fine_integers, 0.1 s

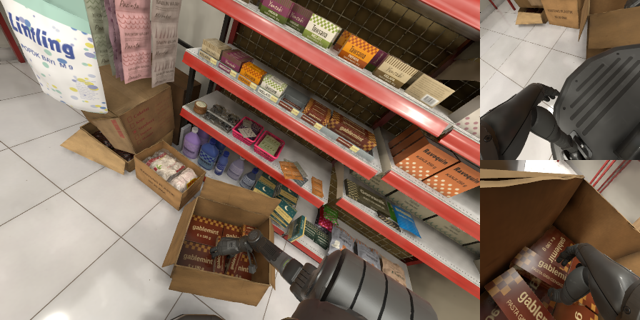R 277 -388 148, -4 3 -100, 71 70 -1, 56, tips 15 11 124, 24 82 126, 7 82 125, -10 40 66, -21 39 59. L 170 131 304, -35 -13 -93, -91 28 31, 96, tips 15 12 123, 21 -106 124, 4 -106 125, -13 -107 122, -28 -104 102. Base. Head -48 29. Camera 287 -69 1048, 30 -65 -70, -66 -67 34
27707,-38813,14770,-11895,-28535,-159,5613,1510,1109,12417,2359,8228,12577,666,8217,12531,-1030,4012,6591,-2148,3900,5940,17015,13078,30447,16796,-22020,-1602,9600,1507,1204,12307,2109,-10570,12422,399,-10624,12529,-1253,-10688,12155,-2814,-10440,10220,0,0,0,-8394,4982

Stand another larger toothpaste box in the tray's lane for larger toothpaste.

27735,-38761,13532,-11908,-28503,-125,5580,1519,1097,12417,2355,8223,12579,664,8234,12534,-1042,4033,6597,-2150,3902,5850,17016,13075,30445,16788,-22014,-1588,9600,1505,1202,12308,2110,-10567,12423,399,-10620,12530,-1254,-10690,12154,-2814,-10437,10222,15,7,1,-8391,4984
